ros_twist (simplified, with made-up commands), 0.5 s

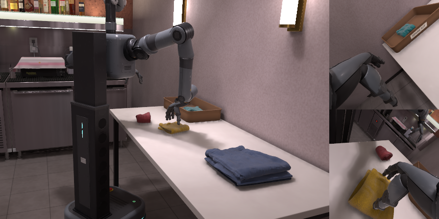R 216 -360 865, 0 3 -100, 28 96 3, 80, tips 17 -2 124, 28 95 125, 6 95 125, -17 95 121. L 493 223 988, 0 1 -100, -82 57 0, 96, tips 17 13 122, 29 -106 123, 6 -107 125, -18 -107 121. Base. Camera -1183 -1324 1367, 78 58 -25, 60 -80 4

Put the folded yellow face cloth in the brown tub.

right_twist: {linear: {x: -0.003, y: -0.001, z: -0.003}, angular: {x: 0.01, y: 0.00, z: 0.02}}
right_gripper: {position: 0.080}
right_thumb: {thumb_x: 0.000, thumb_y: 0.000, thumb_z: 0.000}
right_index: {index_x: 0.000, index_y: 0.000, index_z: 0.000}
right_middle: {middle_x: 0.000, middle_y: 0.000, middle_z: 0.000}
right_ring: {ring_x: 0.000, ring_y: 0.000, ring_z: 0.000}
left_twist: {linear: {x: 0.000, y: 0.000, z: 0.000}, angular: {x: 0.00, y: 0.00, z: 0.00}}
left_gripper: {position: 0.096}
left_thumb: {thumb_x: 0.000, thumb_y: 0.000, thumb_z: 0.000}
left_index: {index_x: 0.000, index_y: 0.000, index_z: 0.000}
left_middle: {middle_x: 0.000, middle_y: 0.000, middle_z: 0.000}
left_ring: {ring_x: 0.000, ring_y: 0.000, ring_z: 0.000}
cmd_vel: {linear: {x: 0.000, y: 0.000}, angular: {z: 0.000}}
